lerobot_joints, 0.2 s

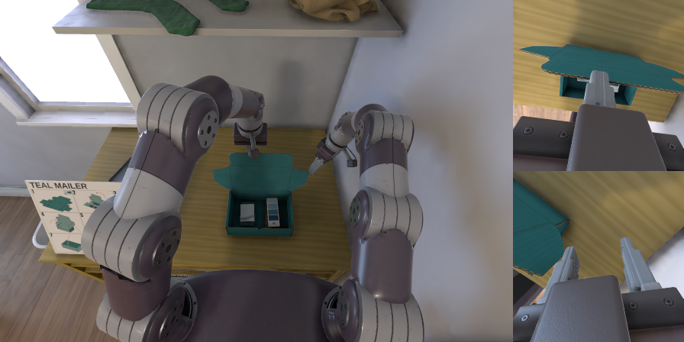R joints 8 65 -1 72 20 49 -67, 575 -209 173, 1 25 -97, 71 -68 -18, 56. L joints -19 26 23 79 -4 42 23, 525 37 308, 18 -1 -98, 1 -100 1, 0. Torso joints 834. Base. Head 2 54. Camera 17 2 891, 59 2 -81, 4 -100 0
{"right_j1.pos": 8.5, "right_j2.pos": 64.6, "right_j3.pos": -1.4, "right_j4.pos": 71.5, "right_j5.pos": 19.5, "right_j6.pos": 48.7, "right_j7.pos": -67.0, "right_grip.pos": 59, "left_j1.pos": -19.5, "left_j2.pos": 25.9, "left_j3.pos": 23.4, "left_j4.pos": 78.6, "left_j5.pos": -4.5, "left_j6.pos": 42.0, "left_j7.pos": 23.1, "left_grip.pos": 0, "t1.pos": 834.2, "forward.pos": 0.0, "left.pos": 0.0, "turn_left.pos": 0.0, "pan.pos": 2.2, "tilt.pos": 53.6}

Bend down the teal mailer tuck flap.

{"right_j1.pos": 8.5, "right_j2.pos": 64.8, "right_j3.pos": -1.5, "right_j4.pos": 71.2, "right_j5.pos": 19.4, "right_j6.pos": 49.0, "right_j7.pos": -66.9, "right_grip.pos": 59, "left_j1.pos": -19.9, "left_j2.pos": 24.7, "left_j3.pos": 24.5, "left_j4.pos": 80.5, "left_j5.pos": -4.6, "left_j6.pos": 40.6, "left_j7.pos": 23.7, "left_grip.pos": 0, "t1.pos": 833.8, "forward.pos": 0.0, "left.pos": 0.0, "turn_left.pos": 0.0, "pan.pos": 2.3, "tilt.pos": 53.6}
